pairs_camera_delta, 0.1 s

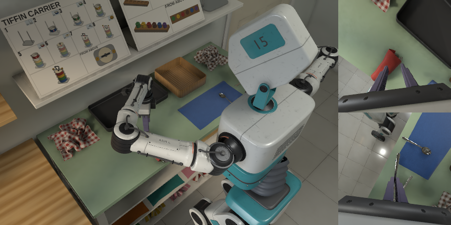R 457 -178 1637, 0 67 74, -88 -36 32, 6. L -103 55 1368, -1 67 74, 3 -74 67, 44. Base. Camera 1942, 0 -67 -74

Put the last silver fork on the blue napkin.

R: position x=-19 y=+7 z=-5 rotation rx=-0.5 ry=-5.7 rz=-6.3 grip=-2 | base forward=+0 left=+0 turn_left=+0.0
